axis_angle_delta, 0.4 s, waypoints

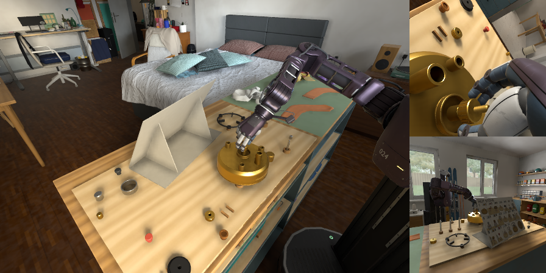R 527 -131 139, 18 -18 -97, 75 66 1, 31, tips 12 17 104, 21 61 105, 5 61 105, -8 34 54, -18 33 48. Base. Camera 675 428 573, -1 -82 -58, -100 2 -1

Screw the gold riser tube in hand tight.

position: -0.1 -0.1 -0.1; rotation: -0.17 -0.30 0.94 42.7; gripper: 3.1; thumb: 0.1 0.0 0.0; index: -0.1 0.0 0.0; middle: 0.0 0.0 0.0; ring: 0.0 0.0 0.2; little: 0.0 -0.1 0.2
base: 0.0 0.0 0.0
